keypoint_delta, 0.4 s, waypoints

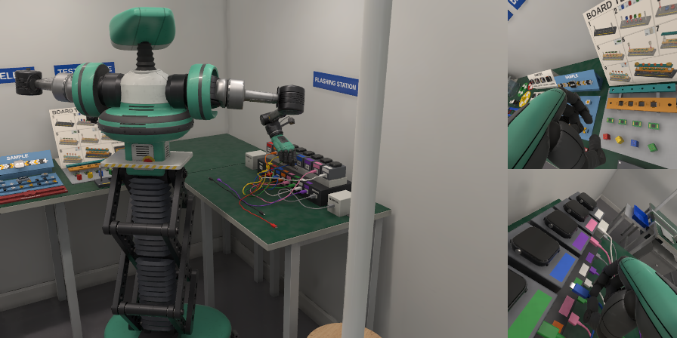R 146 654 1951, 7 100 -1, 53 -4 -85, 0, tips 18 41 106, 19 55 108, 7 45 63, -10 42 56, -22 42 51. L -691 516 2126, -1 100 -1, 93 0 -36, 8, tips 18 -31 107, 18 -64 108, 6 -44 75, -10 -40 66, -21 -39 59. Base. Camera 763, 0 32 95, 100 0 0

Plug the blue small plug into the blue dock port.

R509500509502500495502499495t504522483i505478483m500499500r500500500l501499500 L500500500504500498496500502t500500500i500500500m500500500r500500500l500500500 B500500500
